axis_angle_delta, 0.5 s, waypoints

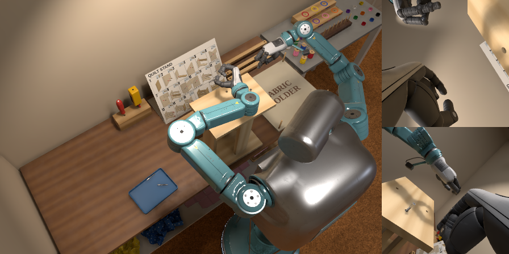R 478 -197 1263, 9 49 -87, 16 85 50, 0, tips 21 44 80, 17 48 125, 6 44 75. L 521 3 1313, 86 41 -30, -47 86 -19, 5, tips 18 -32 106, 18 -62 108, 7 -43 74. Base. Camera -163 575 2397, 43 -28 -86, -57 -82 -2

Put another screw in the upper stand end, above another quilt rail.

right position: 0.0 0.0 0.0; thumb: 0.0 0.0 0.1; index: 0.0 0.0 0.0; middle: 0.0 0.0 0.0
left position: 6.3 18.6 2.4; rotation: -0.43 0.52 0.74 34.2; gripper: 0.6; thumb: 0.0 0.1 0.0; index: 0.0 0.0 0.0; middle: 0.0 0.0 -0.1
